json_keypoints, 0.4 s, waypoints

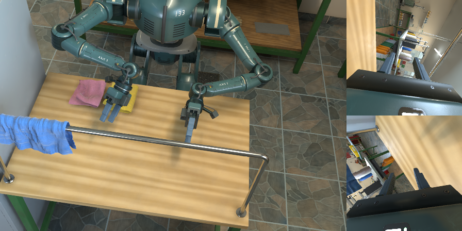R 557 -161 956, 66 -34 -67, -56 38 -74, 50. L 620 156 992, 99 -8 -10, 10 1 100, 49. Base. Camera 1474 107 2210, -61 -1 -79, -11 99 7
{"right": {"points": [477.9, -120.4, 1036.6, 576.8, -173.8, 981.9, 537.6, -147.5, 930.2]}, "left": {"points": [501.2, 164.9, 1004.1, 623.7, 156.0, 1026.8, 616.9, 155.6, 957.9]}, "base": [0.0, 0.0, 0.000]}

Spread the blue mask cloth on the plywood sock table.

{"right": {"points": [517.8, -133.8, 1016.2, 637.5, -169.3, 1010.5, 616.2, -161.5, 944.3]}, "left": {"points": [541.7, 115.0, 990.5, 656.7, 103.1, 1037.8, 664.0, 101.5, 969.0]}, "base": [0.0, 0.1, 0.000]}
